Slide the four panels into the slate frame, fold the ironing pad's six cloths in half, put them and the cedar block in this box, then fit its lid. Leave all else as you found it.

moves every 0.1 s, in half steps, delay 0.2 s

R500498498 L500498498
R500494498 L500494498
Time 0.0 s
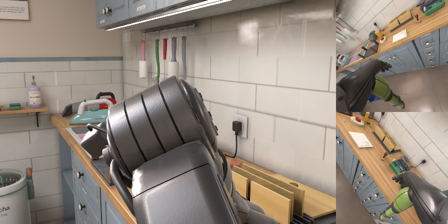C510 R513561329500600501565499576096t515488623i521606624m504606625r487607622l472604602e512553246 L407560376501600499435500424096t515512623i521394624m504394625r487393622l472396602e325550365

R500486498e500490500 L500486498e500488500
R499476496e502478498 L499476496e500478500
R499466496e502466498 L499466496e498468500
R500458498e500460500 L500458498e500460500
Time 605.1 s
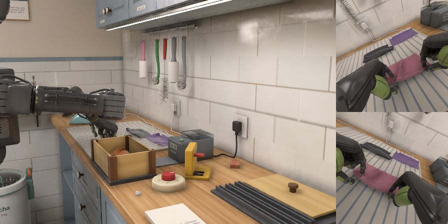C510 R431592599487596527590500544000t516541623i516555624m507545563r489543556l478542551e452539508 L419587627509595472410495456015t515474624i515432625m506457574r490459566l478460559e316541644

L515470518494500511500
L517474520494500513500
L517476518494500513500
L514480512496500511500
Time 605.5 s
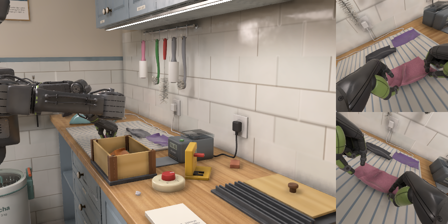C510 R431592599487596527590500544000t516541623i516555624m507545563r489543556l478542551e452539508 L421582630502595468411486456015t515474624i515432625m506457574r490459566l478460559e322539644

L509486509497500507500
L505490505499500504500
L502494500
L500496498
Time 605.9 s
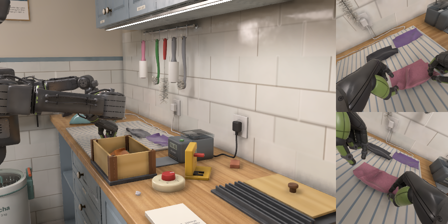C510 R431592599487596527590500544000t516541623i516555624m507545563r489543556l478542551e452539508 L424579633496593465412480456015t515474624i515432625m506457574r490459566l478460559e327537644

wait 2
L503500493500500502500
L507502491498500502500
L512506486499500504500
L515510481497500507500
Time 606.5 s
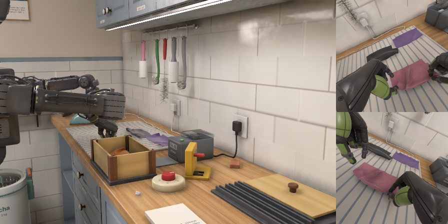C510 R431592599487596527590500544000t516541623i516555624m507545563r489543556l478542551e452539508 L424579632495593464413478456015t515474624i515432625m506457574r490459566l478460559e329537644

L519512477497500507500
L522512474497500509500
L524514474495500509500
L524514474495500507500e537502490
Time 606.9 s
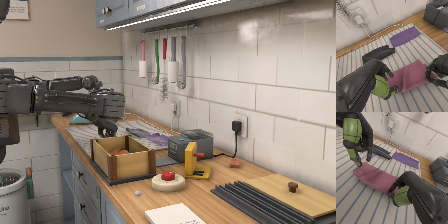C510 R431592599487596527590500544000t516541623i516555624m507545563r489543556l478542551e452539508 L428582629491592462414474457015t515474624i515432625m506457574r490459566l478460559e335538642

L517520477497500507500e529504491
L513522482499500504500e525508492
L506524489e515508496
L501522494e508508497
